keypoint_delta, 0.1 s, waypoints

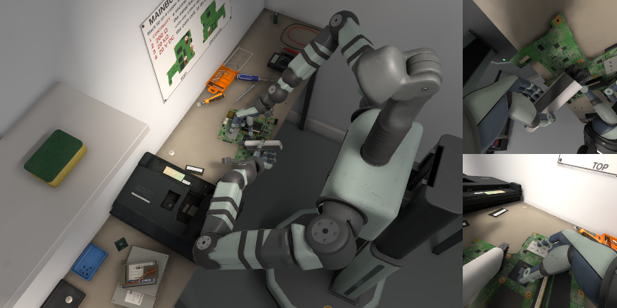R -9 1204 756, -20 81 -55, -94 0 34, 46, tips 13 -2 106, 16 77 107, 5 38 53, -9 36 47. L 75 1167 676, 27 7 96, -37 -91 17, 37, tips 10 -13 105, 17 -62 105, 3 -62 105, -10 -64 102. Base. Camera 1971, -3 87 49, 100 4 0

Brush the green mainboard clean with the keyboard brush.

R500505499490501508518503498t500515502i498489501m500500500r500499501 L517499493505514499494488503t504475494i500513497m500507498r500503500 B500499500
